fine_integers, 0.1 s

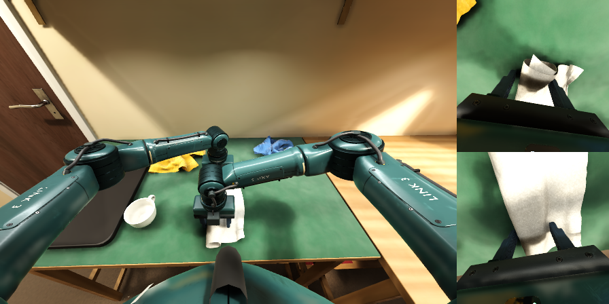R 352 38 816, 0 0 -100, 0 -100 0, 65. L 525 38 817, 0 0 -100, -1 -100 0, 67. Base. Head 0 40. Camera 114 0 1311, 77 0 -64, 0 -100 0
35179,3848,81604,31408,35,-34,6537,52533,3787,81727,-31386,109,-29,6746,0,0,0,3,6973

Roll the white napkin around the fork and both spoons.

35183,3853,81621,31413,32,-36,6237,52541,3801,81732,-31385,103,-29,6446,-5,-3,0,2,6978
